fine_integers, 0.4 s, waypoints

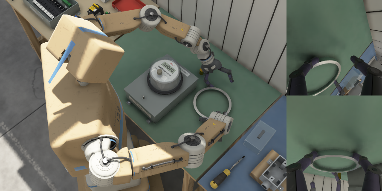R 522 -19 15, 13 51 -85, -97 25 0, 92, tips 0 -53 146, 0 56 146. L 608 140 41, 39 -40 -83, 83 -23 50, 82, tips 0 51 146, 0 -48 146. Base. Camera 128 -659 1439, 6 51 -86, 97 -23 -6
52213,-1933,1538,-16332,21107,4621,9233,0,-5258,14579,0,5635,14581,60756,13969,4112,20898,14712,1286,8246,0,5087,14582,0,-4819,14640,0,0,0

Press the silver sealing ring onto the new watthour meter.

52296,-1679,5685,-16229,21114,4614,612,0,-1284,13885,0,-190,13297,60596,13630,8183,20819,14752,1160,8666,0,5135,14613,0,-5324,14612,26,-3,-3
